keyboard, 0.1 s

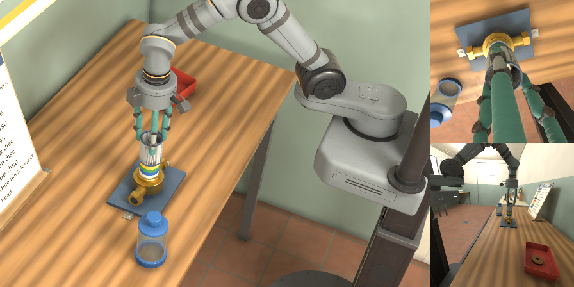R -17 1216 1345, 1 100 0, -11 0 99, 56. Camera 1394, 8 67 74, 99 -12 0

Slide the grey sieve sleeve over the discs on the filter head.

> f13 x4
